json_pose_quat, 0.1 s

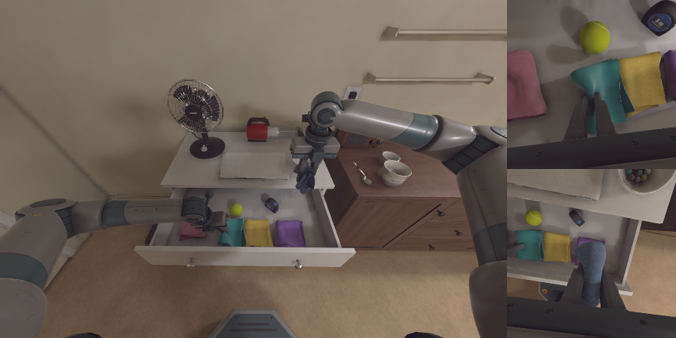R 541 -179 340, 0 0 -100, 1 -100 0, 23. L 490 129 67, 20 -26 -95, -6 -97 25, 12. Base. Head 0 44. Camera 138 0 786, 72 0 -70, 0 -100 0
{"right": {"position": [0.541, -0.179, 0.340], "rotation": [0.002, -1.000, -0.006, 0.000], "gripper": 0.023}, "left": {"position": [0.490, 0.129, 0.067], "rotation": [0.129, 0.986, -0.018, 0.102], "gripper": 0.012}, "base": [0.000, 0.000, 0.000], "head": [-0.001, 0.768]}

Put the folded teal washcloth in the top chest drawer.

{"right": {"rotation": [0.001, -1.000, -0.007, 0.000], "gripper": 0.022}, "left": {"position": [0.490, 0.150, 0.049], "rotation": [0.107, 0.989, -0.015, 0.102], "gripper": 0.008}}
